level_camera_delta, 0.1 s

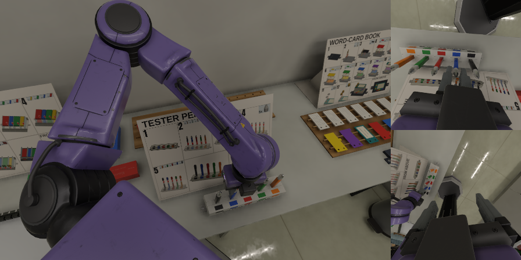R 346 254 83, 0 100 0, 81 0 -59, 94. L 118 541 183, 0 100 0, -99 0 -15, 21. Base. Head 36 54. Camera 670, 0 81 59, 100 0 0

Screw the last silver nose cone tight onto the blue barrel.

R500500500 L500500500500434500500 B500500500 E499500
